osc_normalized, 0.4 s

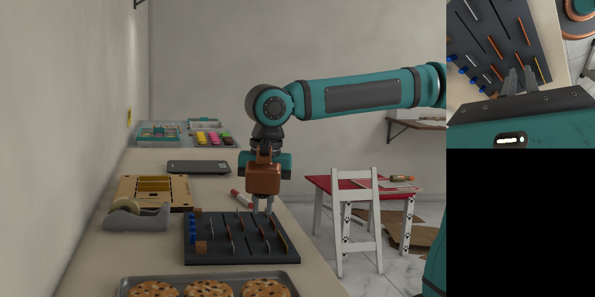R 510 -116 80, 0 -1 -100, -84 55 -1, 18. Base. Camera 999 682 404, -43 -88 -20, -90 43 3

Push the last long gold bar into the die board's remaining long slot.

[-0.068, 0.204, -0.102, 0.012, 0.004, 0.217, 0.67, 0.000, 0.000, 0.000]
